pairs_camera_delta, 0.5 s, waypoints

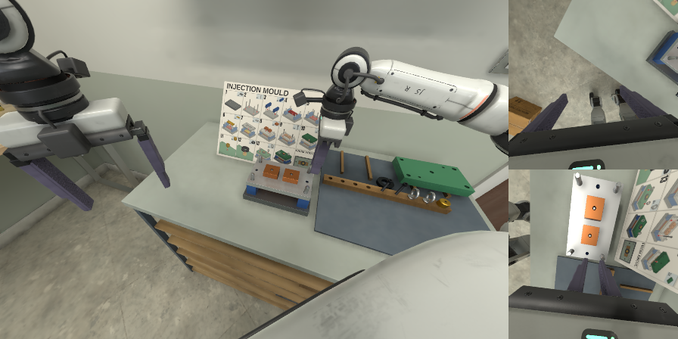R 184 -11 508, 0 71 71, 29 -67 68, 27. L -250 42 335, 0 71 70, 92 -28 28, 128. Base. Camera 489, 0 -71 -70

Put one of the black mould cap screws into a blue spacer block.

R: position x=+190 y=+17 z=+8 rotation rx=-0.3 ry=-2.4 rz=-2.5 | L: position x=+0 y=+0 z=+0 | base forward=+0 left=+0 turn_left=+0.0
